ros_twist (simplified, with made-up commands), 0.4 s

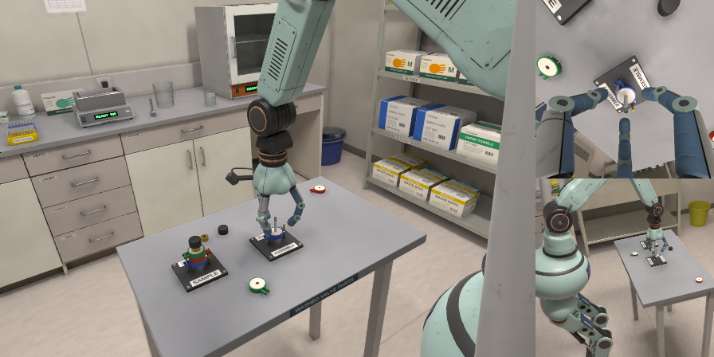R 445 84 66, 0 0 -100, 52 -85 0, 55, tips 0 -35 146, 31 18 147, -30 18 146. Base. Camera -145 427 524, 78 -43 -45, -50 -86 -3

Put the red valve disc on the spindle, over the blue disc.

twist: {linear: {x: 0.062, y: -0.103, z: 0.107}, angular: {x: 0.01, y: 0.01, z: -0.12}}
gripper: {position: 0.055}
thumb: {thumb_x: 0.000, thumb_y: 0.000, thumb_z: 0.000}
index: {index_x: 0.000, index_y: 0.000, index_z: 0.000}
middle: {middle_x: 0.003, middle_y: -0.001, middle_z: 0.000}
cmd_vel: {linear: {x: 0.000, y: 0.000}, angular: {z: 0.000}}
